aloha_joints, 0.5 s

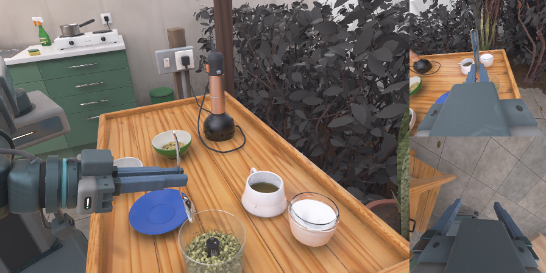R joints 0 148 194 0 -90 0, 793 -170 64, 0 0 -100, 0 -100 0, 80. L joints -8 108 106 -71 -81 84, 728 303 227, 28 91 -32, 95 -32 -5, 7. Torso joints 573. Camera 1007 131 475, -67 56 -49, 67 73 -8
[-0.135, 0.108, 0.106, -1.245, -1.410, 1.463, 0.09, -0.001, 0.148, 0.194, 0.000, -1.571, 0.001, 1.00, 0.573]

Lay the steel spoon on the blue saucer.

[-0.050, 0.080, 0.078, -0.911, -1.565, 1.219, 0.00, -0.001, 0.148, 0.194, 0.000, -1.571, 0.001, 1.00, 0.573]
